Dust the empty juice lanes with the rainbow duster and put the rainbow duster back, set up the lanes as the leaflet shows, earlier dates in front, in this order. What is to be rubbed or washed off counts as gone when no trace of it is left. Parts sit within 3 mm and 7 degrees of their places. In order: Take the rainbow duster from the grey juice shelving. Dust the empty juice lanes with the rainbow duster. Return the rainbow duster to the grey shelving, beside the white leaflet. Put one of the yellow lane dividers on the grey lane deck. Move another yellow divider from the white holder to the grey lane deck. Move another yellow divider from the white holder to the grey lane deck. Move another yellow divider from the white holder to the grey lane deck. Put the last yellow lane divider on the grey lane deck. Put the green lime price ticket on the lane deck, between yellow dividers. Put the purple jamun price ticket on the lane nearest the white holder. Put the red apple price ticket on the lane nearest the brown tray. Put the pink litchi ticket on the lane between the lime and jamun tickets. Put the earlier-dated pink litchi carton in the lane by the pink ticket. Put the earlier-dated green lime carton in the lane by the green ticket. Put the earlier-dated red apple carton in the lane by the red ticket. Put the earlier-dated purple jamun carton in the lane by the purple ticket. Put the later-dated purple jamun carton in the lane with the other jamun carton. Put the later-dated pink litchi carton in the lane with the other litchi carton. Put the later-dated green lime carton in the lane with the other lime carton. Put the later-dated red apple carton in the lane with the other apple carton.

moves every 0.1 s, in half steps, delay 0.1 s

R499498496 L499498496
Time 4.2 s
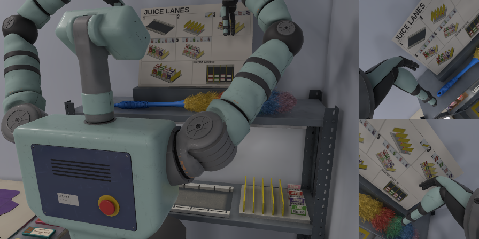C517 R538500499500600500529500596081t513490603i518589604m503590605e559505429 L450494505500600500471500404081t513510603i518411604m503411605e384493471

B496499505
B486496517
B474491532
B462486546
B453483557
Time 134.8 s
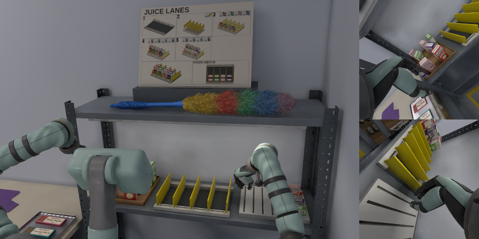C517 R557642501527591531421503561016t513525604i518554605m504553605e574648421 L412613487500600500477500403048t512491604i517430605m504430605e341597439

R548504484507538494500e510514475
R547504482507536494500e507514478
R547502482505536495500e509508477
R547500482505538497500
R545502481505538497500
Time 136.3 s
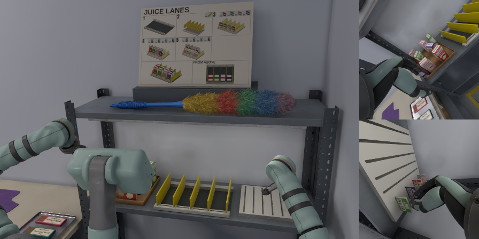C517 R596645482547588493516499599016t513525604i518554605m504553605e584645401 L412613487500600500477500403048t512491604i517430605m504430605e341597439

hold
R499496496500502500500
hold
hold
hold
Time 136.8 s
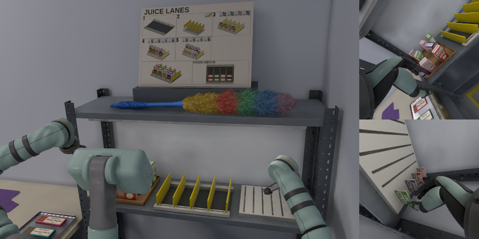C517 R599645479546588489524500597016t513525604i518554605m504553605e584644399 L412613487500600500477500403048t512491604i517430605m504430605e341597439

hold
R496498499
hold
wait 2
R499510496501500506500
R501524496503500512500
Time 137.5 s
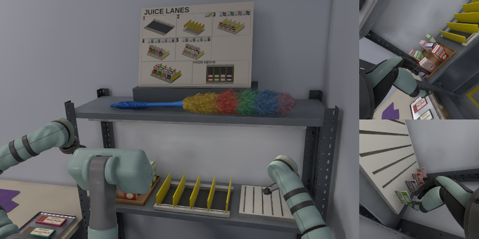C517 R598645479546588489524500597016t513525604i518554605m504553605e584644400 L412613487500600500477500403048t512491604i517430605m504430605e341597439

R501530498503500514500
R501528498503500512500
R500514498
R499502496500500502500
R497496497
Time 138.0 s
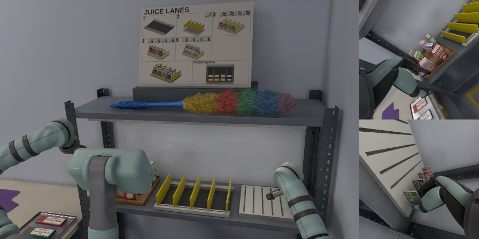C517 R599653479537592491524500597016t513525604i518554605m504553605e584648397 L412613487500600500477500403048t512491604i517430605m504430605e341597439

Rt500502500i500497500m499498500
Rt500504500i500495500m499496500
Ri500495500m500496500
R500496498t500504500i500495500m500495500
Rt500504500i500495500m500495500
